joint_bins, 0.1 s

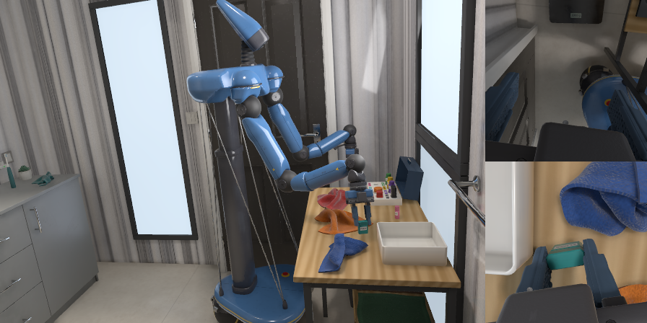R joints 17 22 93 -17 -103 50, 556 -423 78, 11 -32 -94, -95 -31 0, 35. L joints 32 16 96 0 -112 -32, 458 449 36, 0 0 -100, 0 -100 0, 94. Torso joints 649. Base. Camera 625 -1838 712, -34 91 -25, 94 32 -11

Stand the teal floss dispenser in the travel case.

122 126 138 129 122 122 88 128 128 128 128 128 128 255 128 128 128 128
